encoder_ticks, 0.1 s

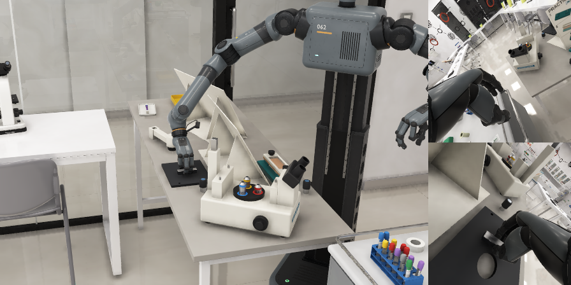R joints 3 62 -30 65 118 -42 -85, 412 -499 28, 0 0 -100, 73 68 0, 12, tips 17 33 123, 25 61 124, 6 61 124, -13 41 58. L joints -9 70 9 121 87 -65 -22, 480 356 352, 0 -2 -100, -73 69 -1, 45, tips 17 -16 123, 26 -78 125, 6 -78 124, -13 -40 67. Torso joints 883. Base. Camera 2276 550 1059, -82 -41 -39, -45 89 2
2085,2748,1705,2787,3390,1575,1084,12,17,33,123,25,61,124,6,61,124,-13,41,58,1946,2843,2153,3420,3039,1308,1799,45,17,-16,123,26,-78,125,6,-78,124,-13,-40,67,883,0,0,2048

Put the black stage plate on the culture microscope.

2063,2788,1709,2849,3390,1591,1121,0,21,64,108,23,42,116,6,46,117,-13,42,57,1942,2842,2158,3420,3040,1308,1796,45,17,-16,123,26,-78,125,6,-78,124,-13,-40,67,883,0,0,2048
